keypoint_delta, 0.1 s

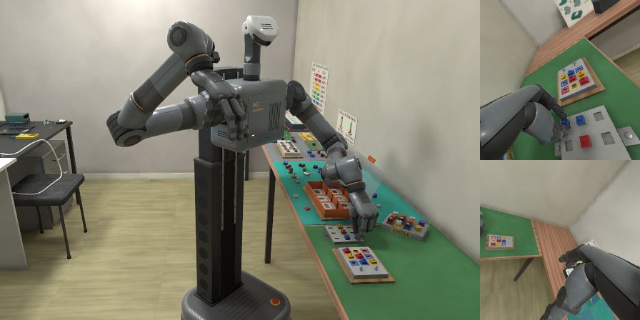R -34 210 806, 0 100 0, 74 0 -67, 96, tips 17 -13 122, 29 106 123, 6 107 125, -18 107 121. L 406 612 1020, 0 100 -1, -38 1 92, 1, tips 15 -33 124, 25 -59 126, 6 -44 70, -13 -41 62. Base. Camera 644, 1 34 94, 100 -2 0

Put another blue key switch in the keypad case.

R500500500 L500481493502499496498499504t502493498i499507498m500500499r500500499 B500500500
